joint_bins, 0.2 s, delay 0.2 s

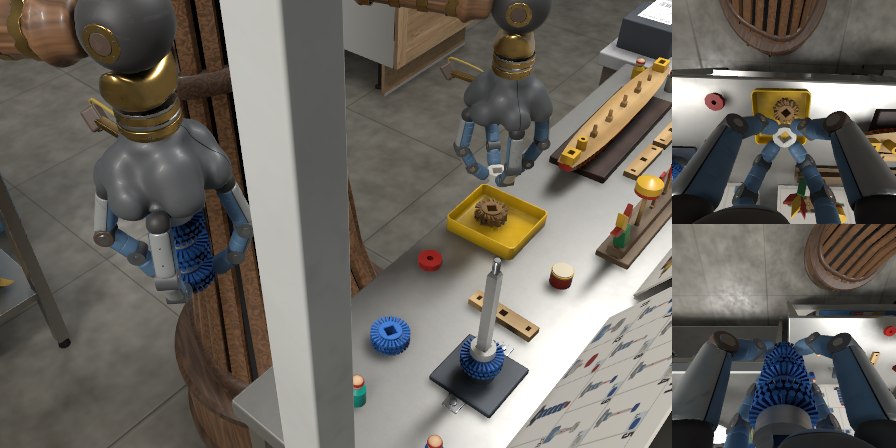R joints 72 53 -100 116 53 -98 -23, 547 -299 282, 0 0 -100, 38 92 0, 50, tips 0 -33 176, 33 0 176, 0 37 177, -37 0 177. L joints -91 44 133 118 -30 -85 -69, 396 243 116, 1 0 -100, -94 35 -1, 29, tips 0 26 177, 24 0 177, 0 -22 177, -24 0 177. Torso joints 652. Base. Camera 1134 -376 832, -68 30 -66, 43 90 -3

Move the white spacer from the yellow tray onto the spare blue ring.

128 128 128 128 128 128 128 47 128 128 128 128 128 128 128 128 128 128 128 128 129 135 118 131 118 126 116 18 128 128 128 128 129 128 128 128 128 129 129 128 129 128 128 128
